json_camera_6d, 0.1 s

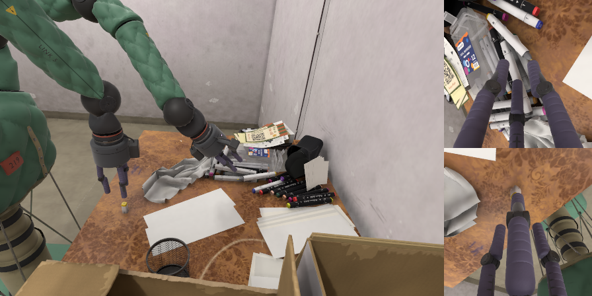R -269 104 651, -6 85 52, -28 48 -83, 43. L 37 46 765, 60 56 57, -12 77 -63, 26. Camera 1274, 6 -85 -52
{"right": {"position": [-0.269, 0.104, 0.651], "rotation": [0.959, 0.197, -0.205, -0.277, 0.483, -0.831], "gripper": 0.043}, "left": {"position": [0.037, 0.046, 0.765], "rotation": [0.793, -0.306, -0.526, -0.122, 0.767, -0.630], "gripper": 0.026}}

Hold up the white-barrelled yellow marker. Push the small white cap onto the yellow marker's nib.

{"right": {"position": [-0.270, 0.104, 0.651], "rotation": [0.959, 0.197, -0.205, -0.277, 0.483, -0.831], "gripper": 0.043}, "left": {"position": [0.037, 0.046, 0.765], "rotation": [0.794, -0.305, -0.526, -0.122, 0.767, -0.630], "gripper": 0.026}}
